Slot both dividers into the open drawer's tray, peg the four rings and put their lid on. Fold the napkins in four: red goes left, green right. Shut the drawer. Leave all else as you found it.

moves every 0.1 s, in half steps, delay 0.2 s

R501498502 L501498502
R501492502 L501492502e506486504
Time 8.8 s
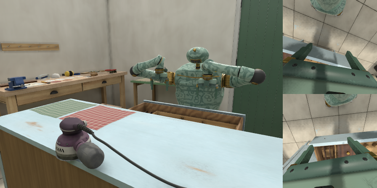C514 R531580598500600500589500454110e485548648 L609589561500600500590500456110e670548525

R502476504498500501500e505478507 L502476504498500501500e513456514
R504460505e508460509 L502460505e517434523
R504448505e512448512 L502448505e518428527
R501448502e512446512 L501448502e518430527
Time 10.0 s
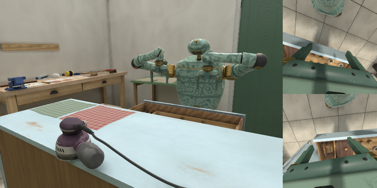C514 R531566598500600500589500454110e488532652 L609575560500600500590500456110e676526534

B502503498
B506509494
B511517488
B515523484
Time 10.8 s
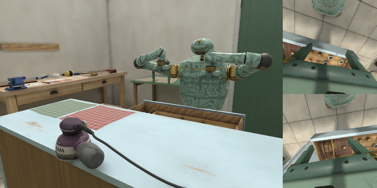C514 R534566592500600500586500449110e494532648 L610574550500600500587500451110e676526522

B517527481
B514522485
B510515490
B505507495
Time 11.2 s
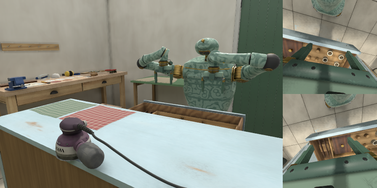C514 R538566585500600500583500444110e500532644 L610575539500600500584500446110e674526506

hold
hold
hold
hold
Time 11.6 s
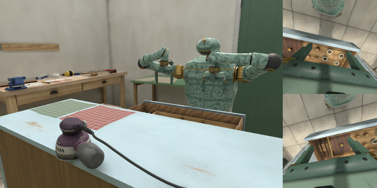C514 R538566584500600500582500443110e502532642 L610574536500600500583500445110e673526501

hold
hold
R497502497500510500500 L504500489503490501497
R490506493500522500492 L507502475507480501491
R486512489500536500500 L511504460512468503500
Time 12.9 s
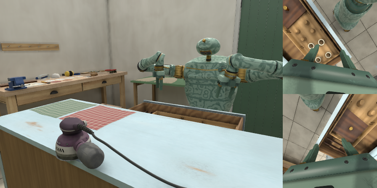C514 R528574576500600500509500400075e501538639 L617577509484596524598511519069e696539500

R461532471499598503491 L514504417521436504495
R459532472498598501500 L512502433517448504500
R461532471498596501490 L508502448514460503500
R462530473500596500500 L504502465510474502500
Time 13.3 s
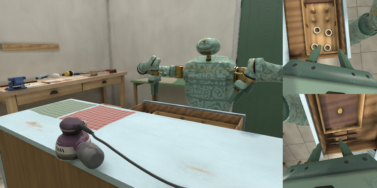C514 R519581569500600501441500419056e501544636 L621578489467590529574505568056e704545501

R462530473501596502490 L504500479505484502500
R462530473499596503500e503534477 L502498490501492502500
R465532474499592503493 L501498497500498500497
R470532481500584500500 L501498502500500500497
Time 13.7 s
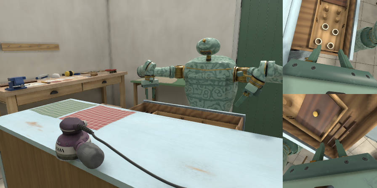C514 R510588563501600501402501479036e501549632 L623579480459587528557500582056e705547502

R474530485500574500497
R477536488499556503500 L501500502
R478544490499538503500
R482554495498518501500
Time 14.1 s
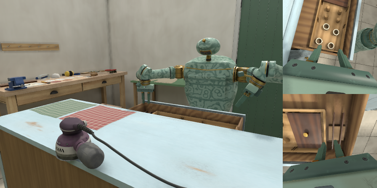C514 R503595558501600501409501541026e501556628 L623579480459587528556500583053e706547502

R486560502500506500500
R493538503
hold
hold
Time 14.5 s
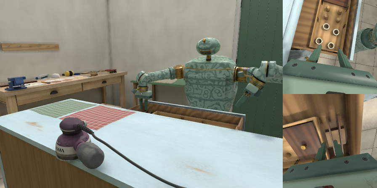C514 R500605557500600500417500556026e502563628 L623579480459587528556500583053e706547502

R501498502
hold
hold
hold
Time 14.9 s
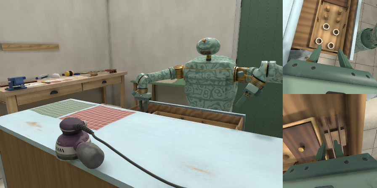C514 R499608557500600500417500556026e502564628 L623579480459587528556500583053e706547502

R501498502
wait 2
R502520504498500501500 L478516510495500493500
R503542507 L455536517489500485500
R500552509 L437550525485500480500
R500548504 L431556528483498477500
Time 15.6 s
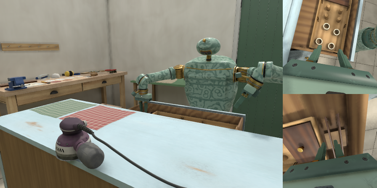C514 R499611558500600500417500556026e502565628 L620582481462589526556500583053e704547501

R501542502 L431558528483498477500
R501534502 L431558528483500477500
R501520502 L430558529483500477500
L429558531483500477500
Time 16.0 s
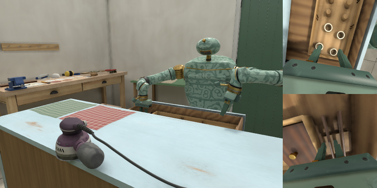C514 R499621558500600500417500556026e503570630 L605594486478596515555500583053e689547498

L430558529481500478500
R501498502500500500474 L435558526482500479500
L454558520489500485500
L476554510495500493500
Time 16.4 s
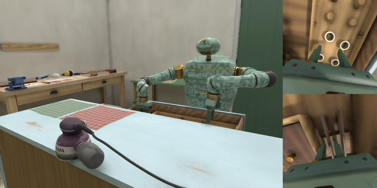C514 R499623559500600500417500556026e503571630 L590607492495600503556500583053e667548498

L491532504497500499500
L499510503
hold
hold
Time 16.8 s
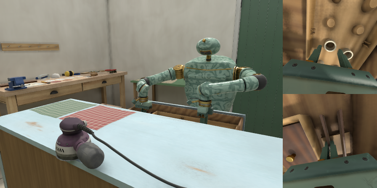C514 R499623559500600500417500556005e503571630 L585616494501600499555500583053e656552500

hold
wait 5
L503518501
L503538503
L503546501499500498500
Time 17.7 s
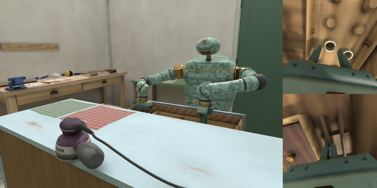C514 R499623559500600500417500556005e503571630 L585616494500600499556500583053e656552500

L500538500
L501522502
L503506501
hold
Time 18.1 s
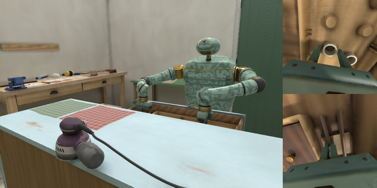C514 R499623559500600500417500556005e503571630 L585624494501600499556500583053e655557500

L500498500498500501460
L500498500498500501460
L501498502500500500460
L501500502500500500490
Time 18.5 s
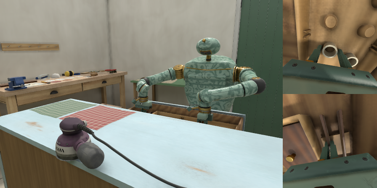C514 R499623559500600500417500556005e503571630 L585625494501600498556501583053e655557500

L500500500500500500490
L500498500500500500490
hold
hold
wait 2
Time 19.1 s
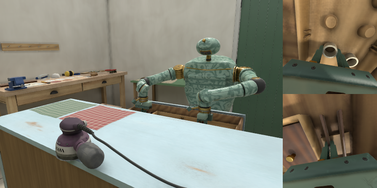C514 R499623559500600500417500556005e503571630 L585625494501600498556501583042e655557500

R500468500 L503466501
R500436500 L506432499
R505418498 L520416491
R516424493e496470486 L539422479
R541446473 L561438465
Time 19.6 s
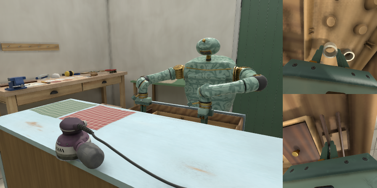C514 R499616558500600500417500556005e503568630 L585618494501600498556501583042e657553500

R568474455 L578456455
R585490445 L587466449
R587498444e520498437 L587466449
R584500443e524496435 L588466451
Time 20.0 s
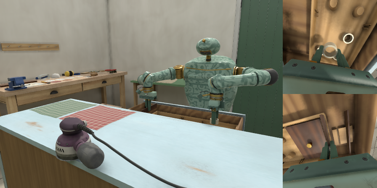C514 R509605552500600500417500556005e503564623 L600604486501600498555501583042e669545498

R584500443 L586468451
R585500445 L571474458
R585500445e536492434 L552478469
R587500444 L528486483
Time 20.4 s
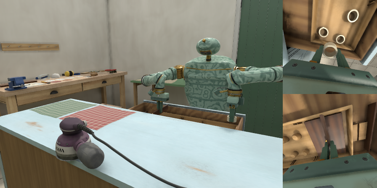C514 R527605539500600500417500556005e509563609 L618598475500600499556501583042e685541498

R585500445
R585502445 L502500499
R584500443
R586500443e562488438 L501498502
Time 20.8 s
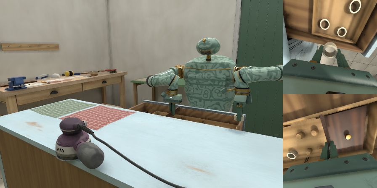C514 R546606527500600500417500556005e518562594 L623596472501600499555500583042e690539499

R587500444
R583500446
R583500446
R571506453
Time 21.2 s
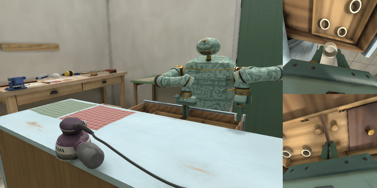C514 R562606516500600500417500556005e532560580 L623596472501600499555500583042e690539499

R555510465
R529508481
hold
hold
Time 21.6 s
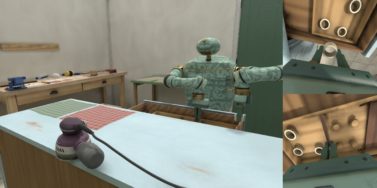C514 R578608506500600500417500556005e547559571 L623596472501600499555500583042e690539499

hold
R497498497493500505500
R493500494486500508500e485496505
R494508496490500507500
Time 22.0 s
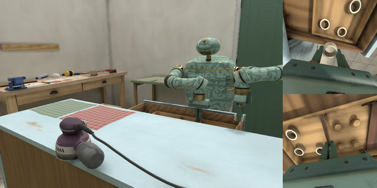C514 R578608505500600499417500556005e549560571 L623596472501600499555500583042e690539499

R497512499
R502516504
R505516507
R503518507
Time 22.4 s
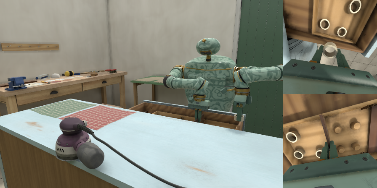C514 R577610504496600494417500556005e547560572 L623596472501600499555500583042e690539499

R502522504502500499500
R501530502508500494500
R500536500510500493500
R500538500508498494500
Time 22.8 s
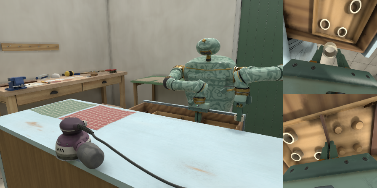C514 R577615505496600495418500557005e547562572 L623596472501600499555500583042e690539499

R498536501
R498522501
hold
R501498502500500500500
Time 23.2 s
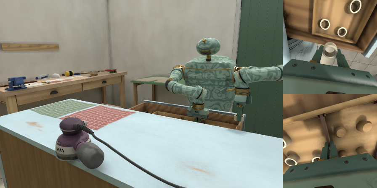C514 R577622505500600500417500556005e550566571 L623596472501600499555500583042e690539499

hold
R501498502500500500513
hold
hold
hold
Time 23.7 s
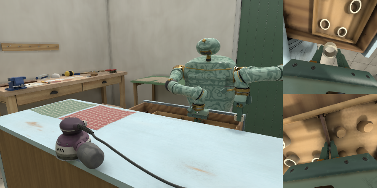C514 R577623505500600500417500556007e550567571 L623596472501600499555500583042e690539499

R500494500
R500466500
R497438503
R484428514
R465434524
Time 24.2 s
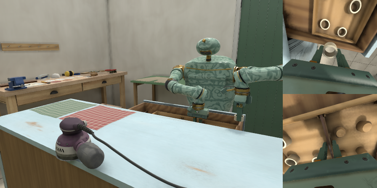C514 R577620505500600500417500556018e550565571 L623596472501600499555500583042e690539499

R439460540
R421484554502500499503
R412498563e415508559
R410500564e421510563
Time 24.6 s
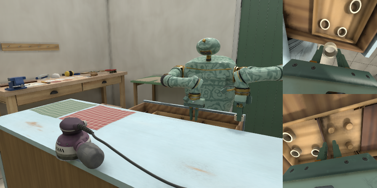C514 R570608509500600499417500556018e540558575 L623596472501600499555500583042e690539499

R409500562
R407500562
R410500564
R410500564501500502503
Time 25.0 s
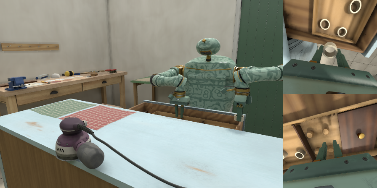C514 R551607522500600500417500556021e523559588 L623596472501600499555500583042e690540499

R408500564
R411500561
R411498561
R411498561
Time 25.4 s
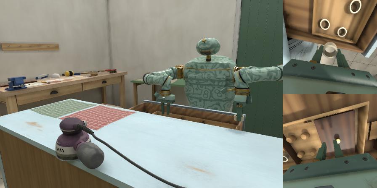C514 R531607536500600499417500556024e510558604 L623596472501600499555500583042e690539499

R410498564
R412498563
R412498563
R413500560
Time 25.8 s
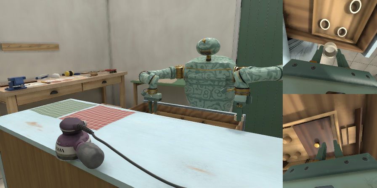C514 R512607549500600500417500556024e503557620 L623596472501600499555500583042e690540499

R426506550
R445512539
R470510522
hold
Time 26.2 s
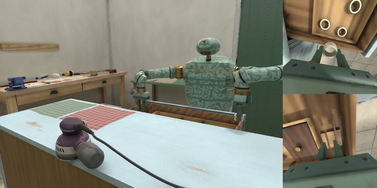C514 R496607560500600500417500556024e501555632 L623595472501600499555500583042e690539499

R499498503500500500500
R501498502
hold
R502504499
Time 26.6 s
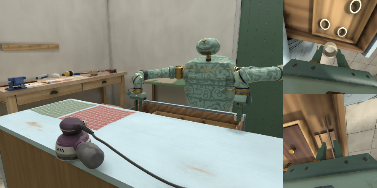C514 R490609564500600500417500556024e500556635 L623596472501600499555500583042e690539499

R504530500
R505556502
R503562503
R503554501
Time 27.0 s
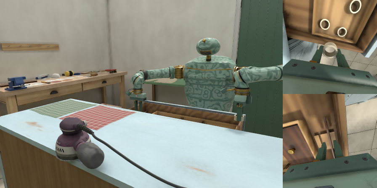C514 R491612564500600500417500556024e500557635 L623595472501600499555500583042e690539499

R503530501
hold
hold
R501498502500500500476
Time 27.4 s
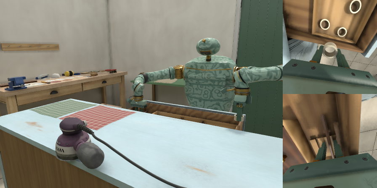C514 R491623564500600500417500556024e501562635 L623596472501600499555500583042e690539499

hold
hold
hold
hold
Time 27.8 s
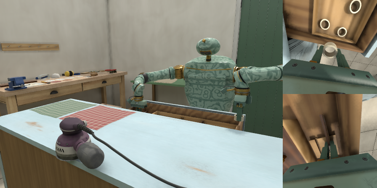C514 R491623564500600500417500556005e501562635 L623596472501600499555500583042e690539499

hold
R500464500
R502432499
R510414493
R522420486
R550450465
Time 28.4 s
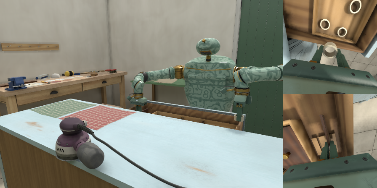C514 R491618564500600500417500556005e500559635 L623596472501600499555500583042e690539499

R577482447
R590498436
R592500436e519514428
R593502438
